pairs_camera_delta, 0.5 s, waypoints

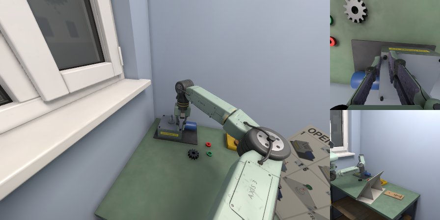R 94 101 677, 0 86 51, -99 -8 12, 16. Base. Camera 537, 0 -86 -51

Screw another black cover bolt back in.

position x=-4 y=+0 z=-1 rotation rx=+0.5 ry=-26.9 rz=-16.1 grip=-9 | base forward=+0 left=+0 turn_left=+0.0
